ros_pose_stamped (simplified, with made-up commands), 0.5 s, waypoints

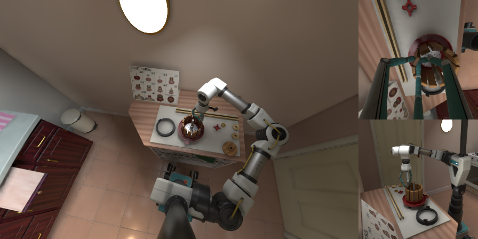R 525 -10 169, 3 0 -100, -85 53 -2, 6, tips 0 -15 199, 5 4 198, -5 4 198. Base. Camera 104 12 946, 43 13 -90, 28 -96 0
pose: {position: {x: 0.5252, y: -0.0102, z: 0.1689}, orientation: {x: -0.483, y: 0.875, z: -0.006, w: 0.014}}
gripper: {position: 0.0060}
thumb: {thumb_x: 0.0000, thumb_y: -0.0153, thumb_z: 0.1990}
index: {index_x: 0.0050, index_y: 0.0038, index_z: 0.1975}
middle: {middle_x: -0.0053, middle_y: 0.0039, middle_z: 0.1975}
base: {forward: 0.0000, left: 0.0000, turn_left: 0.000}

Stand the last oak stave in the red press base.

pose: {position: {x: 0.5258, y: -0.0111, z: 0.1589}, orientation: {x: -0.479, y: 0.878, z: -0.006, w: 0.018}}
gripper: {position: 0.0041}
thumb: {thumb_x: 0.0000, thumb_y: 0.0057, thumb_z: 0.1910}
index: {index_x: 0.0009, index_y: -0.0107, index_z: 0.1934}
middle: {middle_x: -0.0033, middle_y: -0.0091, middle_z: 0.1935}
base: {forward: 0.0000, left: -0.0001, turn_left: 0.000}
